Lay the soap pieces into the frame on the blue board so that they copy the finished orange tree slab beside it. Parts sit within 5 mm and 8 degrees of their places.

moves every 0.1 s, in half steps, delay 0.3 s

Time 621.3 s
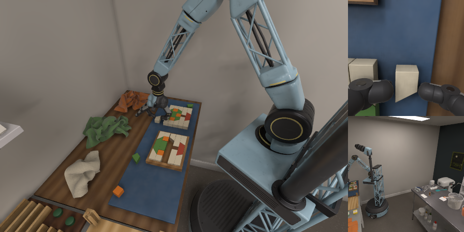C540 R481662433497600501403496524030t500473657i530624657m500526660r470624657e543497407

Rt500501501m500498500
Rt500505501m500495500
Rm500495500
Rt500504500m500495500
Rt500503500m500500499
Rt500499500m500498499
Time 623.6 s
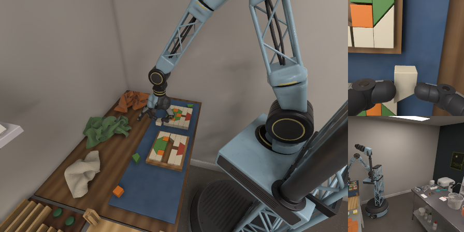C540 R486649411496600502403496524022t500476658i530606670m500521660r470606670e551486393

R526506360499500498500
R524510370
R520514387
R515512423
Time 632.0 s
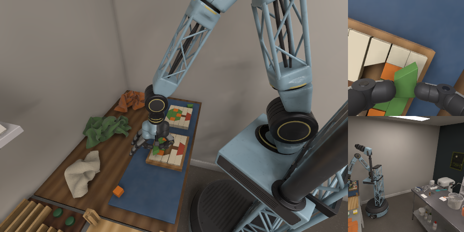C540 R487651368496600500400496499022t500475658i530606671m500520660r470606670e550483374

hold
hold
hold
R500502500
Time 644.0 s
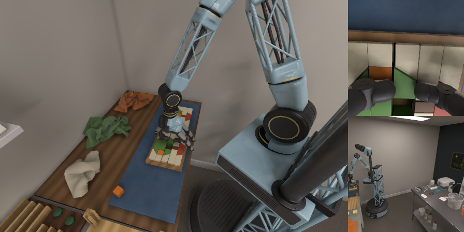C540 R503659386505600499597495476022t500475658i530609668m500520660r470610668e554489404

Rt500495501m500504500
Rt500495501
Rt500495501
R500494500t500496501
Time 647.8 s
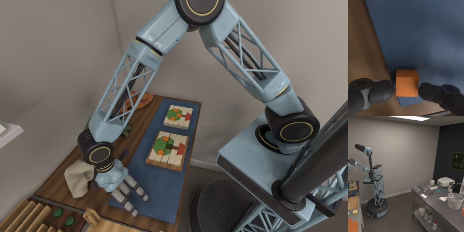C540 R450662323504600498586496449029t500473658i530625657m500525660r470625657e514511371

Rt500500498i500495504m500495497r500495504
R500494500t500501498i500493506m500496497r500493506
R500480500t500503499i500493506m500496499r500492506
R505460503i500492506r500492506
R513446512500498500500i500492506r500492506
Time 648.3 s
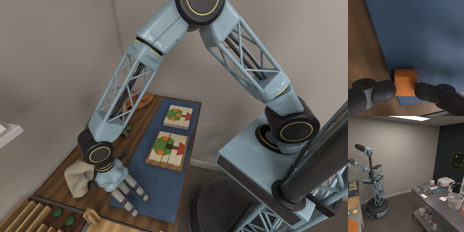C540 R450662323504600498586496449022t500475658i530624658m500520660r470624658e514511371

R532448533500496500500i500492505m500496498r500494505
R555460560500492500500i500492505r500493504
R580476582500488500500i500494504r500494504
R594490598499484498500
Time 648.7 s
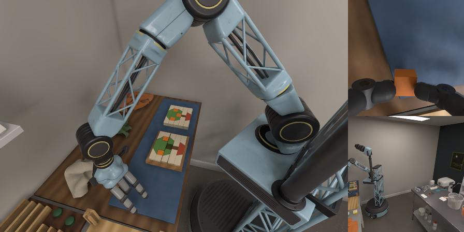C540 R451655324503600498586496449022t500476658i530614665m500520661r470614665e518507373

R598498603499484498500e572456549
R599500604500484497500
R601500603502484499500
R601504606502484499500
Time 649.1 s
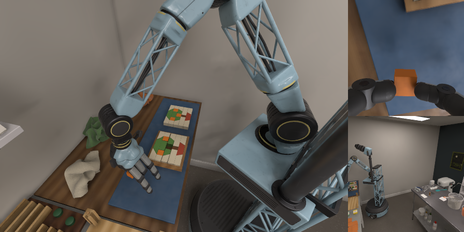C540 R465649339503600499590497456022t500476658i530606670m500520660r470607670e531497382

R597508601500486497500
R587510591500486497500
R568512571502488499500
R544510544
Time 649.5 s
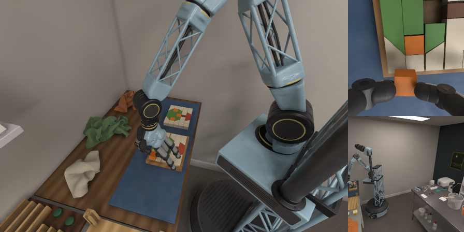C540 R486650361503600499594497467022t500476658i530606671m500520660r470606671e546489391

R520508520502498499500
hold
R501500502
hold
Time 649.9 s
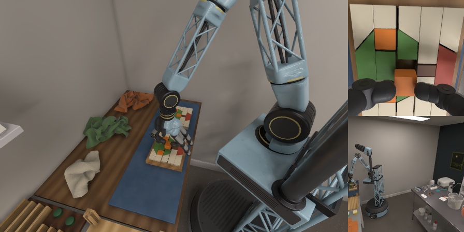C540 R500652376504600499597496475022t500476658i530606671m500520660r470606671e555486397

hold
R498502504500498500500
R500504506t500502499
R500504506499498498500i500501499r500501499
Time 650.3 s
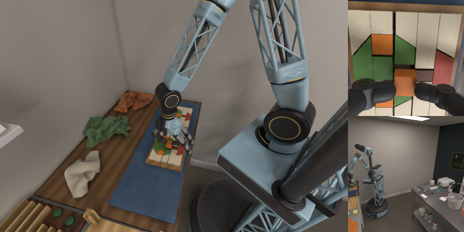C540 R501652377504600500597496475022t500476658i530606671m500520660r470606671e556486397

R500506503i500502499m500497499r500502499
R500512500i500503498r500502498
R502518499r500502499
R500520500r500502499
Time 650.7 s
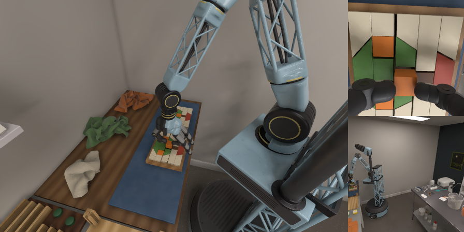C540 R501653377504600500597496476022t500476658i530606671m500520660r470606671e555486398

R500520500i500501499
Ri500501499
hold
hold
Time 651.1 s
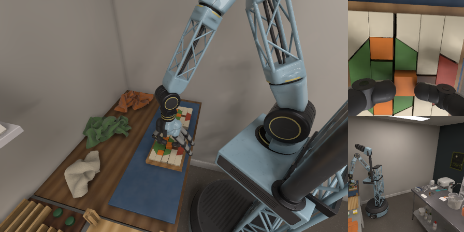C540 R500656378505600499597495476022t500476658i530608669m500520661r470609669e552488399

R500500500
Rm500498499
R500502500t500501500m500499500
Rt500499500m500501500
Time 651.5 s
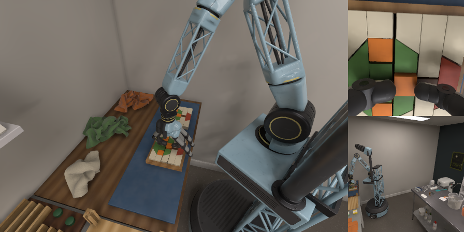C540 R501658378505600499597495476022t500476658i530609668m500520661r470610669e551489399

hold
Rt500498500m500502500
Rt500496500i500507496m500505500r500507495
Rt500497500i500510493r500511492
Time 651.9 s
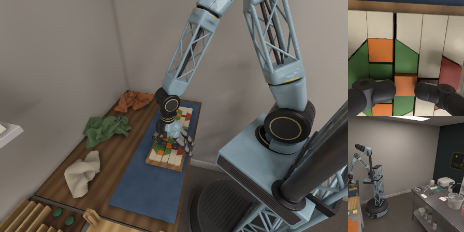C540 R500658378505600499597495476022t500476658i530609668m500521661r470610669e551489400

Ri500511492m500503499r500511491
R500498500t500501500i500508493m500500499r500508493
R500486500t500497500m500503500
R500470500t500495500i500503497m500505500r500504497
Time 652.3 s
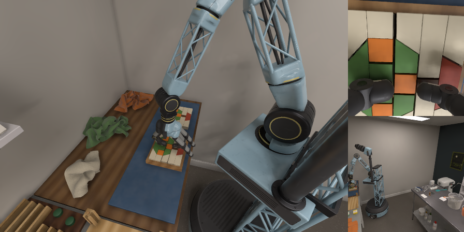C540 R500658378505600499597495476029t500473658i530615665m500525661r470615665e551489399

R501446502m500505500
R501424504e568460478
R502404511
R505394517
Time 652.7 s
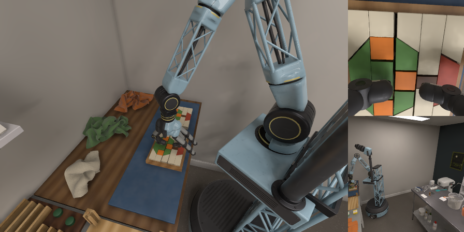C540 R500655377505600499597495476034t500471658i530623658m500527660r470624658e553488399

R508388530
R510390539
R510398539498500501500
R510412536
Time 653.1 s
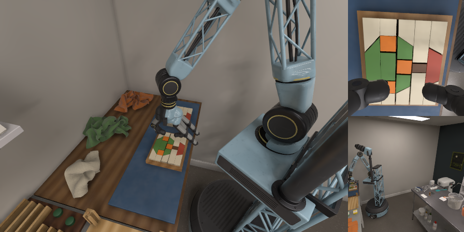C540 R501637379504600500597496476039t500468658i530624657m500530660r470625657e570479393

R507436526i500501500
R502456514
R501478507e513496494
hold
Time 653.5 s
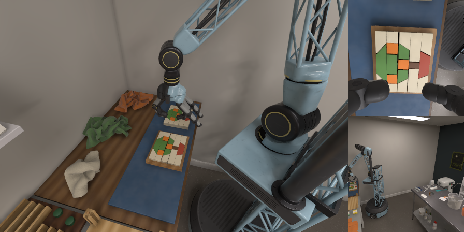C540 R503617387503600499597497476040t500468658i530624657m500530660r470625657e587472381

hold
R500500500
hold
hold
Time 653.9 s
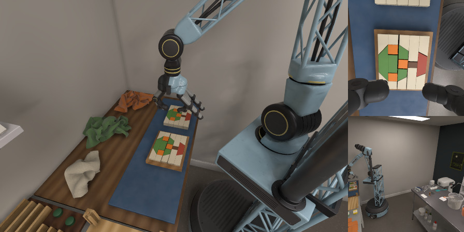C540 R503611389504600499597496476040t500467658i530625657m500530660r470625657e591470378

hold
hold
hold
hold
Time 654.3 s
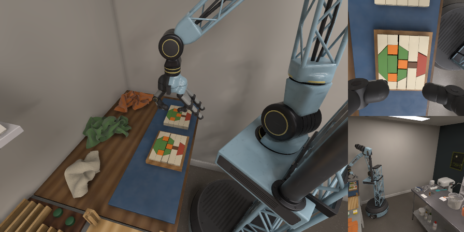C540 R503611389504600499597496476040t500467658i530625657m500530660r470625657e591470378

hold
hold
hold
hold
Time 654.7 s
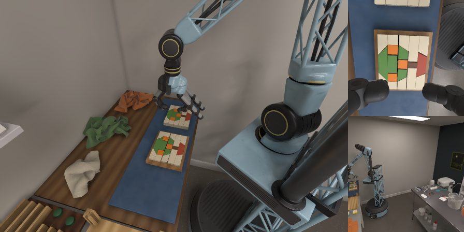C540 R503611389504600499597496476040t500467658i530625657m500530660r470625657e591470378

hold
hold
hold
hold
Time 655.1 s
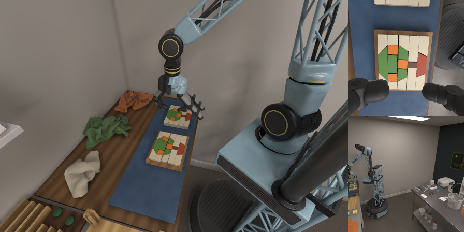C540 R503611388504600499597496476040t500467658i530625657m500530660r470625657e591470378

done
